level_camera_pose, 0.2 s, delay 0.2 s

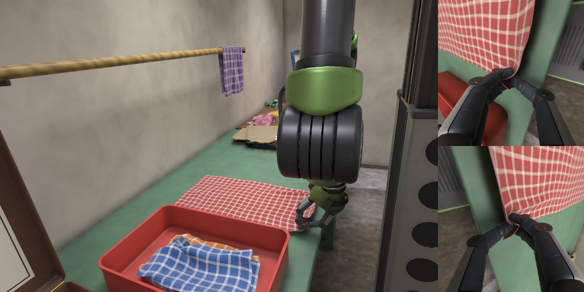R 295 490 846, -49 84 25, -74 -55 38, 0, tips 0 -4 144, 12 5 148, -12 6 147. L 198 490 657, -48 84 25, 75 54 -38, 0, tips 0 3 144, 12 -4 147, -12 -4 147. Base. Camera 521, -3 33 94, 100 10 0
R574622462451584525426445538000t500500500i500500500m500500500 L549622414452584525575554462000t500500500i500500500m500500500 B500500500

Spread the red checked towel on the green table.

R574622462451584525426445538032t500477502i500520498m500520500 L549622414452584525575554462032t500523501i500478500m500478499
